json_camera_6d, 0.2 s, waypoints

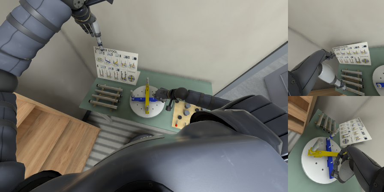R 109 28 718, 1 41 91, -83 -51 23, 6, tips 18 33 106, 18 63 107, 6 45 62, -10 43 56, -22 42 51. L -211 -263 457, 0 47 88, 34 83 -44, 96, tips 15 12 123, 21 -106 124, 4 -106 125, -13 -107 122, -28 -104 102. Base. Head -20 62. Camera 820, 0 -47 -88
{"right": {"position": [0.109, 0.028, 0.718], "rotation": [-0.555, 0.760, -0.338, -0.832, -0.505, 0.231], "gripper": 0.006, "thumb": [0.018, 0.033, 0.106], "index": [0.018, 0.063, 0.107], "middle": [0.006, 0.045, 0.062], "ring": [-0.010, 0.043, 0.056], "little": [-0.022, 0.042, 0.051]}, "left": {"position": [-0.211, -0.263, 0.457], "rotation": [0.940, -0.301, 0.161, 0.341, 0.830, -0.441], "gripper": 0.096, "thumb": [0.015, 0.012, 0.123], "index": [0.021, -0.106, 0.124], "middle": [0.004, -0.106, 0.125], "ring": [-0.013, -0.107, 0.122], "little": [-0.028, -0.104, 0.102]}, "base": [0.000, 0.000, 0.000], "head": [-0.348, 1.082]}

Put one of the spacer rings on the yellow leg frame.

{"right": {"position": [0.033, 0.059, 0.752], "rotation": [-0.438, 0.803, -0.403, -0.899, -0.392, 0.197], "gripper": 0.000, "thumb": [0.018, 0.038, 0.103], "index": [0.019, 0.056, 0.104], "middle": [0.006, 0.045, 0.062], "ring": [-0.010, 0.043, 0.056], "little": [-0.021, 0.041, 0.051]}, "left": {"position": [-0.211, -0.263, 0.457], "rotation": [0.940, -0.301, 0.160, 0.341, 0.830, -0.442], "gripper": 0.096, "thumb": [0.015, 0.012, 0.123], "index": [0.021, -0.106, 0.124], "middle": [0.004, -0.106, 0.125], "ring": [-0.013, -0.107, 0.122], "little": [-0.028, -0.104, 0.102]}, "base": [0.000, 0.000, 0.001], "head": [-0.345, 1.081]}
